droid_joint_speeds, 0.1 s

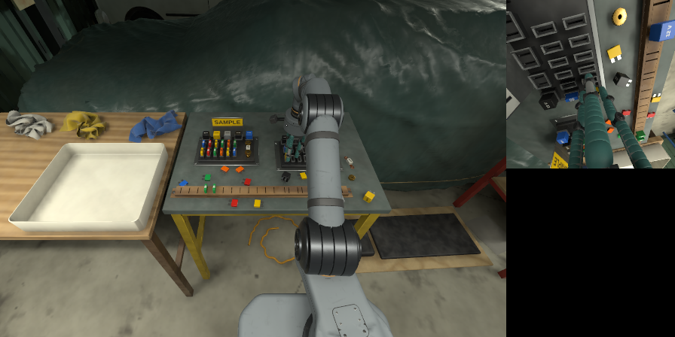R joints -10 12 59 56 -19 78 34, 705 17 60, 0 4 -100, -87 -50 -2, 34. Torso joints 784. Base. Head 0 49. Camera 18 169 755, 66 0 -75, 0 -100 0

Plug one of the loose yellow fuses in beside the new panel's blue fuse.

[0.00, 0.00, 0.00, 0.00, 0.00, 0.00, 0.00, 0.62, 0.000, 0.000, 0.000, 0.00, 0.00, 0.00]
